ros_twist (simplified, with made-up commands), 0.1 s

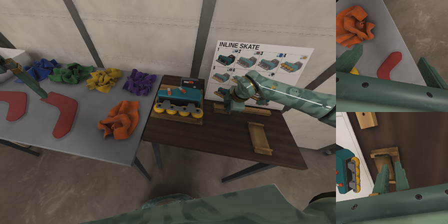R 493 -374 841, 24 -10 -97, -92 30 -26, 13. L 398 320 1108, 0 0 -100, -45 89 0, 110. Base. Camera 159 -12 1316, 60 -10 -80, -16 -99 0

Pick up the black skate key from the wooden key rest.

right_twist: {linear: {x: 0.007, y: -0.002, z: -0.028}, angular: {x: 0.00, y: 0.00, z: -0.04}}
right_gripper: {position: 0.013}
left_twist: {linear: {x: 0.000, y: 0.000, z: 0.000}, angular: {x: 0.00, y: 0.00, z: 0.00}}
left_gripper: {position: 0.110}
cmd_vel: {linear: {x: 0.000, y: 0.000}, angular: {z: 0.00}}
